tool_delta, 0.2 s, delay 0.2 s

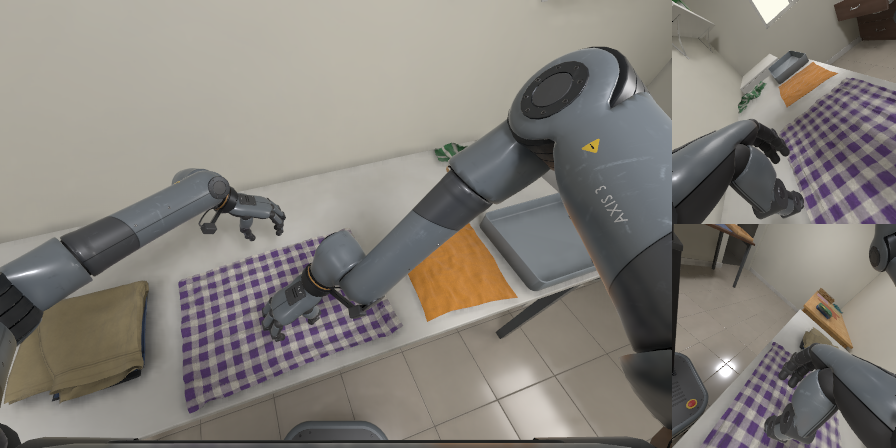R -85 621 216, -1 100 0, -93 -1 -36, 52, tips 17 13 124, 27 82 125, 6 81 125, -16 82 121. L -189 621 462, 1 100 0, -93 1 -36, 52, tips 17 -13 124, 27 -81 125, 6 -81 125, -16 -81 121. Base. Head 0 52. Camera 1592, 0 78 62, 100 0 0

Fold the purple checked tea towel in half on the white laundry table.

R500499537500500500499t500500500i500500500m500501500r500500500 L501500537t500500500i500500500m500500500r500500500 B500500500 E499500
